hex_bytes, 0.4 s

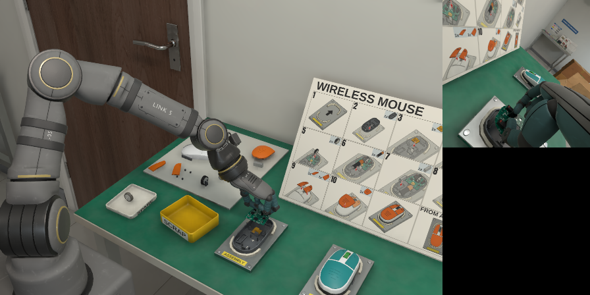R 70 698 793, 7 99 11, 84 0 -55, 5, tips 15 26 90, 16 49 92, 6 37 54. Base. Camera 756, -1 55 83, 100 2 0

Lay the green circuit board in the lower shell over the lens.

800807810800800800FFF800800800800800800800800800800800800
